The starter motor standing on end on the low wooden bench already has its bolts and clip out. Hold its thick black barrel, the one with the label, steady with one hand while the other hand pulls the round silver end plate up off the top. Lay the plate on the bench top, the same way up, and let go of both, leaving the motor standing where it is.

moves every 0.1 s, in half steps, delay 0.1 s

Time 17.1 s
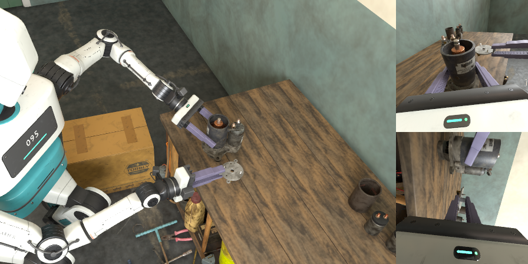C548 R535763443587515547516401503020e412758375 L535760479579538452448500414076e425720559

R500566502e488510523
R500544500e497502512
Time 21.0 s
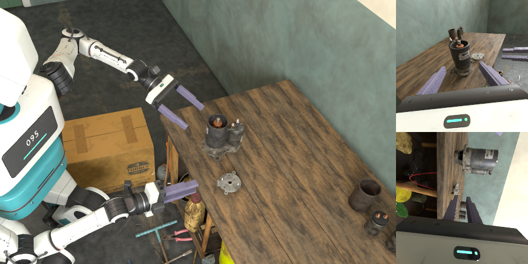C548 R513767432588515545516401503025e386776376 L511749493579539453449501414104e393722563

hold
hold
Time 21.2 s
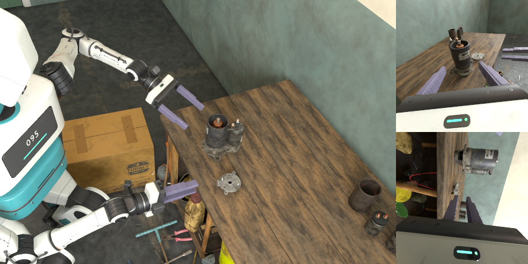C548 R513767432588515545516401503025e386776376 L511749493579539453449501414104e393722563

hold
hold
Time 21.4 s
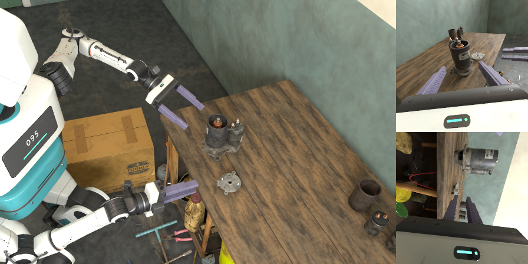C548 R513767432588515545516401503025e386776376 L511749493579539453449501414104e393722563

done
